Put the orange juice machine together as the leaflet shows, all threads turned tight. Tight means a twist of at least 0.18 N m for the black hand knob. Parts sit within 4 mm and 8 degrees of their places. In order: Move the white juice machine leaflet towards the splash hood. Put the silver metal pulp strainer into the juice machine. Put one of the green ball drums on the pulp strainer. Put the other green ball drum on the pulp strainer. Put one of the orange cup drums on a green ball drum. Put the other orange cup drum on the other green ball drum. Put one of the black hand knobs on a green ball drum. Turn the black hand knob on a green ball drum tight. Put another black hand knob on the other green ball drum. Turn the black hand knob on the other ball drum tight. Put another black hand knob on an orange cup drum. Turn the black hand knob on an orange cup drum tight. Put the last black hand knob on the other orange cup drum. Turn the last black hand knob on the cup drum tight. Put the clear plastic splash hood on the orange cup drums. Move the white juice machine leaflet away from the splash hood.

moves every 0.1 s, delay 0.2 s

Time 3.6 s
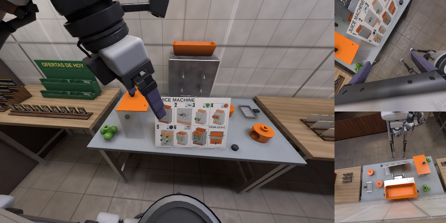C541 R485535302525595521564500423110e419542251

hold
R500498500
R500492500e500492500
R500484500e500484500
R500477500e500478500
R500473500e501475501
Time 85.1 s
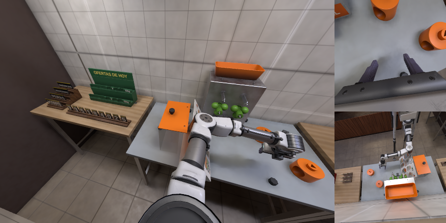C541 R644649332534589529588481457071e535586329

B500455500
B500455500
B499455500
B499456500
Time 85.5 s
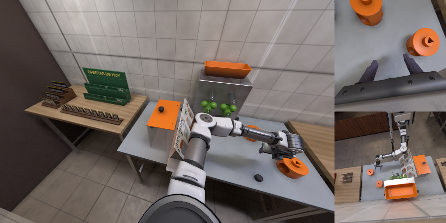C541 R643649332534589529588481457071e535586329

B499458500
B499460500
B499463500
B500466500
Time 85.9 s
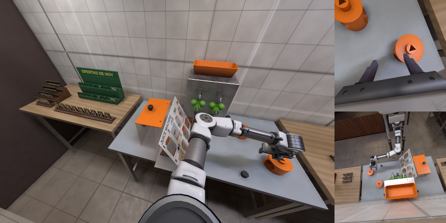C541 R643649332534589529588481457071e533586330

B500470500
B500474500
B499479500
B499485499
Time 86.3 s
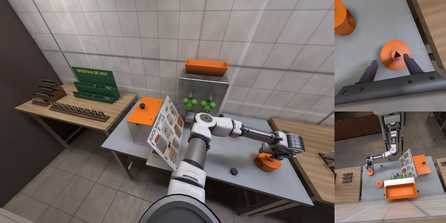C541 R643649332534589529588481457071e535585329

B500490500
hold
hold
hold
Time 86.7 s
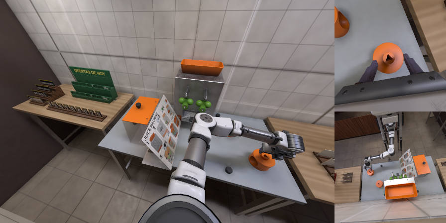C541 R643649332534589529588481457071e535586329

hold
hold
hold
hold
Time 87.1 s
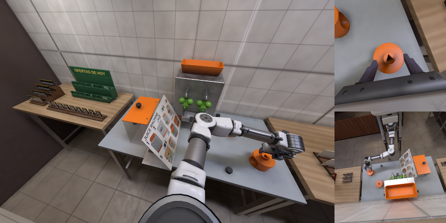C541 R644649332534589529588481457071e535586329

R500502501498500503500
R501504501495500506500
R502506501491500510500
R502507501488500513500
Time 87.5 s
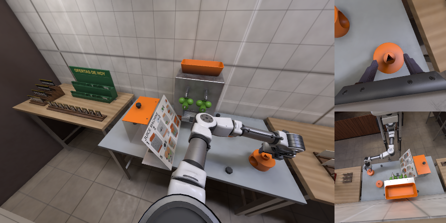C541 R644650332530592526589483457071e537586328

R502507501487500515500
R501508501488500515500
R501509501489500513500
R501512501490500511500
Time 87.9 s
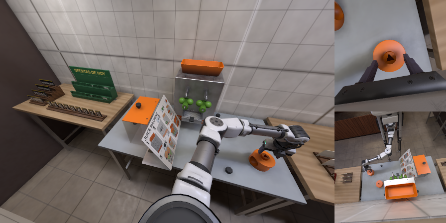C541 R644652332513598512591492459071e545586324

R501515500494500507500
R501517500498500503460
R500514501500500500460
R500508501500500500460
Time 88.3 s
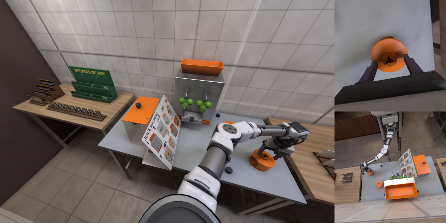C541 R644659333500600500592500460071e556590317

hold
R500500500500500500469
hold
hold
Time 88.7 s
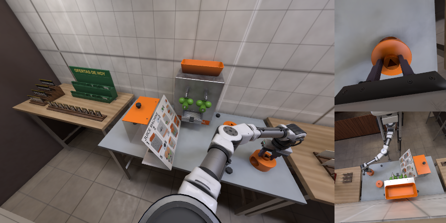C541 R645661333500600500592500460040e557591316

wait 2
R499489500
R496476502501500500500e493486507
R484464508504500499500e478478518
R470458513508499498500e463475527
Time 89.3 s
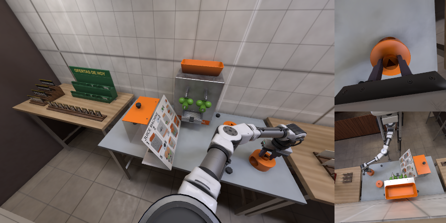C541 R644660333500600500592500460039e556590316

R460459517513499496500e449472531
R456462517517498495500
R453465515521498494500
R452466513522498494500
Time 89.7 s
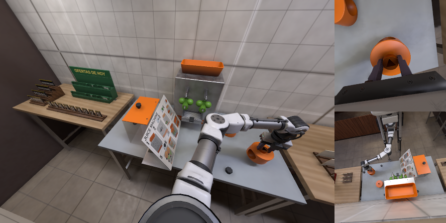C541 R632642338504599514592502461039e536578329

R451468511523498493500e447470511
R450470510523498493500e447471507
R448471509523498493500e448473503
R448472510523498493500e451476499
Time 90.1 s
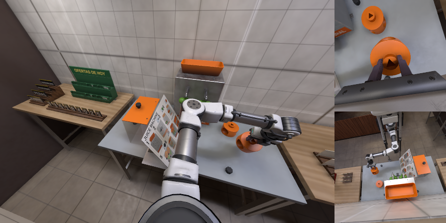C541 R615630343511590541593505464039e519569334

R448473513524498492500e450478496
R448474516524498492500e450480493
R449473520524499492500
R450474523524499492500
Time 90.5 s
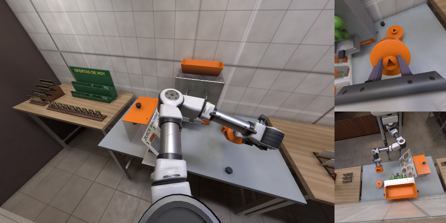C541 R593619347519570569595505468039e498559334

R451473527524498492500
R453472529524498492500
R454471530524499491500
R457471530524500492500e458494479
